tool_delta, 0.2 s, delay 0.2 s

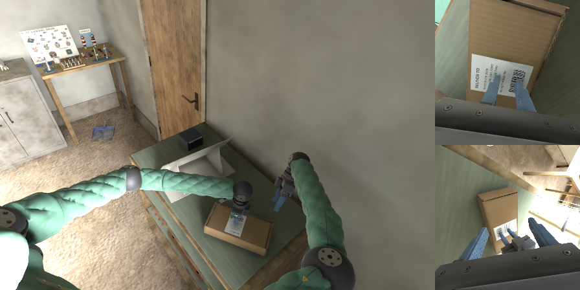R 291 909 619, -36 84 -40, -18 -49 -85, 80. L 134 1040 619, -1 100 -4, 37 4 93, 30. Base. Camera 1135, 3 68 73, 100 -4 0

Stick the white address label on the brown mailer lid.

R500501500 L500503510500500500500 B500500500
